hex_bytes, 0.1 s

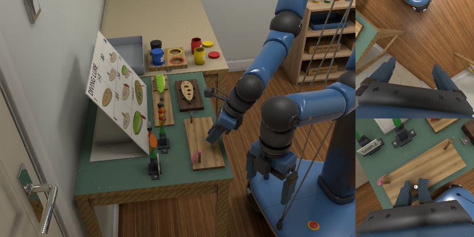R 71 759 871, -46 88 12, 27 0 96, 21. L 187 682 590, 0 100 0, 65 0 -76, 94. Camera 814, -3 62 79, 100 5 0

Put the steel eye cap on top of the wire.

7EE7FF81E800800800C73800800800800800800000
